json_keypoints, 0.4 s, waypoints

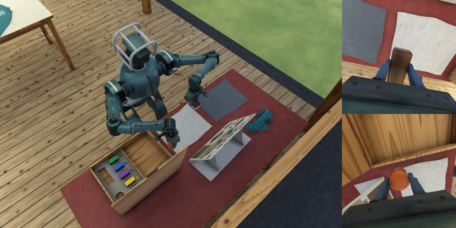R 518 -138 163, 0 0 -100, -100 1 0, 49. L 379 176 169, 1 0 -100, 0 -100 0, 45. Base. Camera 1079 -552 1485, -45 34 -82, 64 77 -3
{"right": {"points": [517.8, -138.8, 283.5, 552.6, -138.8, 163.6, 483.8, -138.0, 163.4]}, "left": {"points": [377.7, 175.4, 289.0, 378.9, 142.9, 168.9, 378.7, 208.4, 169.0]}, "base": [0.0, 0.0, 0.000]}

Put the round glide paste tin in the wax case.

{"right": {"points": [518.0, -138.9, 283.5, 550.7, -138.8, 163.6, 486.1, -138.1, 163.4]}, "left": {"points": [377.9, 175.4, 289.2, 379.0, 145.6, 169.2, 378.8, 205.5, 169.3]}, "base": [0.6, -64.5, -0.001]}
